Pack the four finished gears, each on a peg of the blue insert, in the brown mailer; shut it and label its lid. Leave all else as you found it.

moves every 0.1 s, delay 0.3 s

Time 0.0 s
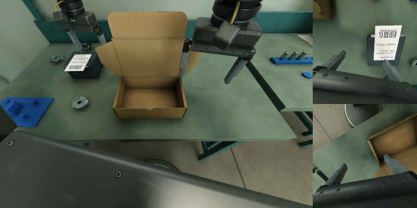C556 R531558307500600500402500522110e575467258 L432570361500600500403500522110e395494311

hold
R500498500 L500498500
R500495500e500495500 L500495500e500495500
R500489500e500489500 L500489500e500489500
R500484500e500483501 L500484500e500483500
R500479499e500479500 L500479499e500479500
R500474500e500476499 L500474499e500476499
R500471500e500475497 L500471500e501474499
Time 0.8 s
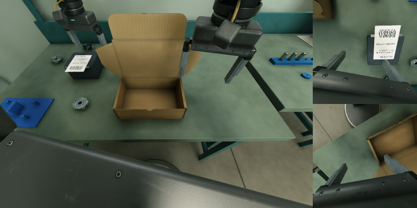C556 R531557307500600500402500522110e575466258 L432570361500600500403500522110e395493311

R500472500e500476498 L500472500e501475499
R500475499e500476499 L500474500e501476500
R500477499e500476500 L501476500e500477500
R500476500e500476500 L500477500e500476500
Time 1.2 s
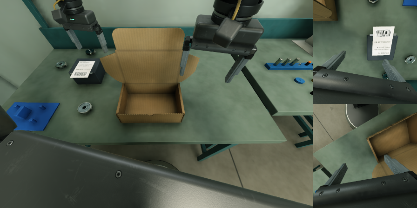C556 R531556307500600500402500522110e575466257 L432569361500600500403500523110e395494311

R500477500e500477501 L500478500e500477500
R500477500e500477500 L500477500e500477500
R501478500e500477500 L500477500e500478500
R501476500e500477499 L500476500e500477500
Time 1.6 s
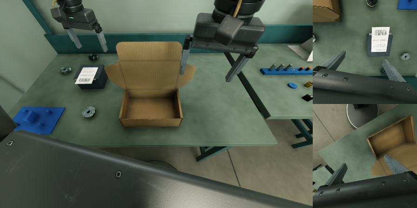C556 R531556307500600500402500522110e575465257 L432568361500600500403500522110e396492311

R500477500e500477500 L500477499e500477500
R500478500e500477501 L500478499e500477500
R500478499e500477501 L500478500e500477500
R500477500e500477500 L500477500e500477500
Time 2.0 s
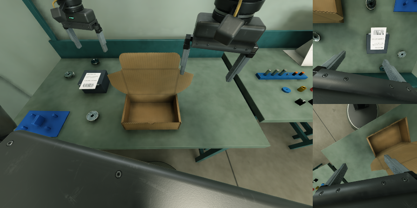C556 R531556307500600500402500522110e575466257 L431568361500600500403500522110e396494311

R500476500e500477500 L501477500e500477500
R500477500e500477500 L501477500e500477500
R500477499e500477500 L500477500e500477500
R500478499e500477500 L500477500e500477500
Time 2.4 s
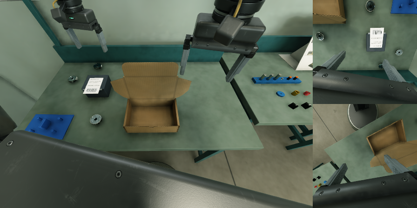C556 R531556307500600500402500522110e575466257 L431568361500600500403500522110e396494311

R500477500e500477500 L500477500e500477500
R500477500e500477500 L500477500e500477500
R500478500e500477501 L500478500e499478500
R500482500e500478503 L500481499e498479501
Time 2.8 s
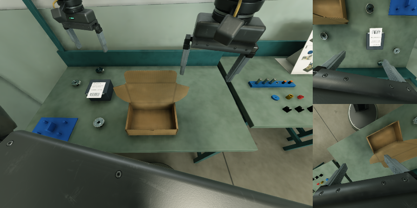C556 R531556306500600500402500522110e575466257 L432568361500600500403500522110e396493311

R500487500e500482504 L500486499e498483502
R500492500e500489502 L500493500e499490501
hold
hold
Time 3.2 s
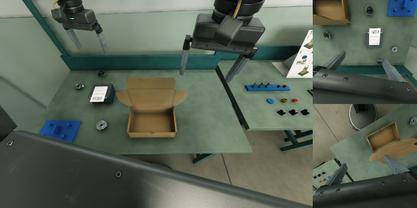C556 R531557307500600500402500522110e575466258 L432569361500600500403500522110e395494311

hold
hold
hold
B499500501
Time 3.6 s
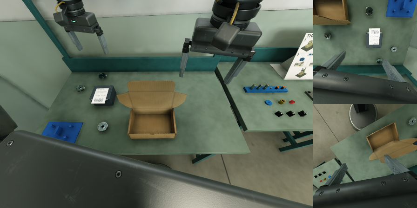C556 R531558306500600500402500522110e575467258 L432570361500600500403500522110e395494311

L500499500 B493500511
B483500528
L498498497 B474499544
B471499548
